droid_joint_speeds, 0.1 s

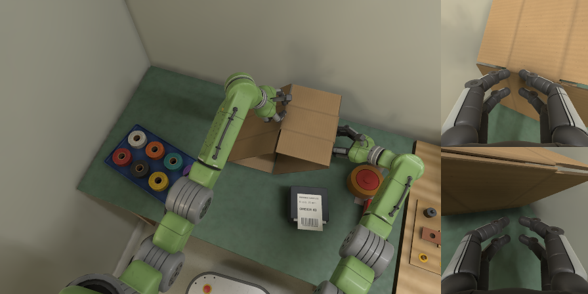R joints 23 47 22 16 97 -100 17, 742 -229 947, 44 80 -41, 90 -39 19, 14, tips 18 -15 147, 18 15 146, -18 15 147, -18 -15 147. L joints -13 42 50 24 49 -102 53, 744 -32 1063, 42 -40 -82, -91 -17 -38, 13, tips 19 14 147, 18 -15 146, -18 -15 146, -18 15 147. Torso joints 666. Base. Camera 195 -40 1901, 40 17 -90, 26 -96 -6

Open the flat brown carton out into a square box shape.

[0.08, -0.46, 0.37, 0.25, 0.34, -0.16, 0.32, 0.89, 0.000, 0.000, 0.000, 0.000, 0.000, 0.000, 0.000, 0.000, 0.000, 0.000, 0.000, 0.000, 0.41, -0.14, 0.12, 0.29, 0.73, -0.42, 0.03, 0.89, 0.000, 0.000, 0.000, 0.000, 0.000, 0.000, 0.000, 0.000, 0.000, 0.000, 0.000, 0.000, 0.001, 0.000, 0.000, 0.00]
